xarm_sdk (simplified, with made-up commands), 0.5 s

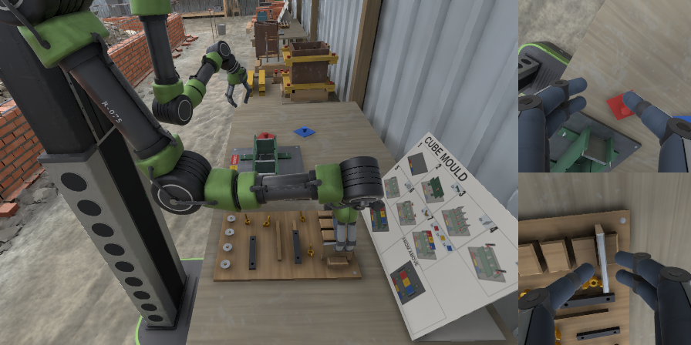R 553 -212 944, 0 -10 -99, 1 -99 10, 22, tips 0 -20 145, 12 19 146, -12 19 146. L 254 528 1013, 0 0 -100, 87 50 0, 39, tips 0 29 145, 12 -27 147, -12 -28 147. Base. Camera 390 -656 1500, -5 80 -60, 100 2 -6
right.set_servo_cartesian([552.8, -212.2, 943.6, 174.1, 0.0, 0.3])
right.set_gripper_position(152)
right.move_thumb(0.0, -20.3, 145.1)
right.move_index(11.5, 19.3, 146.4)
right.move_middle(-11.5, 19.4, 146.1)
left.set_servo_cartesian([254.0, 528.1, 1012.8, -179.9, 0.2, 120.0])
left.set_gripper_position(264)
left.move_thumb(0.0, 28.8, 145.4)
left.move_index(11.5, -27.5, 146.8)
left.move_middle(-11.5, -27.6, 146.8)
base.move(0.0, 0.0, 0.0)

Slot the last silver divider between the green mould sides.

right.set_servo_cartesian([552.8, -212.0, 929.6, 174.0, -0.2, 0.3])
right.set_gripper_position(63)
right.move_thumb(0.0, -13.1, 145.1)
right.move_index(11.5, 12.2, 146.4)
right.move_middle(-11.5, 12.3, 146.2)
left.set_servo_cartesian([253.7, 528.3, 1012.8, -179.9, 0.2, 120.0])
left.move_thumb(0.0, 29.3, 145.4)
left.move_index(11.5, -27.4, 146.8)
left.move_middle(-11.5, -27.5, 147.0)
base.move(0.0, -0.1, 0.0)
